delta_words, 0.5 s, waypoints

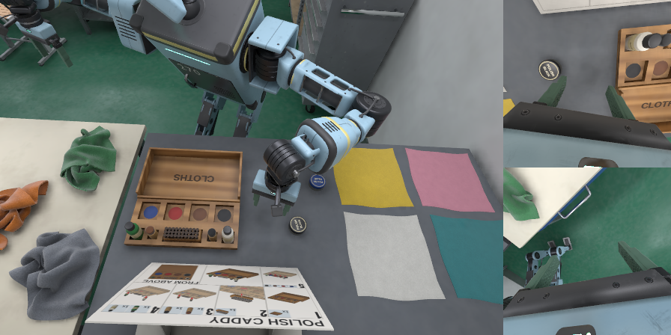R -671 566 815, 0 100 0, -89 0 45, 110. L 83 653 296, -4 100 -7, -94 -1 33, 74. Base. Camera 770, 4 84 54, 100 -4 0

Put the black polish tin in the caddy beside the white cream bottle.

R right 0 L right 89 down 35 near 16 tipaway 4 ccw 8 tipright 2 B500500500
